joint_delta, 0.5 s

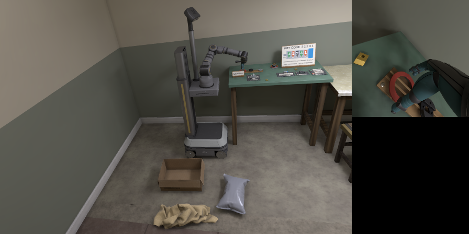R joints 99 -60 104 100 98 83 -108, 418 300 31, 0 0 -100, 1 100 0, 79, tips 13 -7 104, 20 85 106, 5 85 105. Torso joints 447. Base. Camera 341 -2062 948, -26 81 -52, 96 21 -16

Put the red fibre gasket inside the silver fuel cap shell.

R503492511504509493490498t500502500i500499500m500497500 B500500500
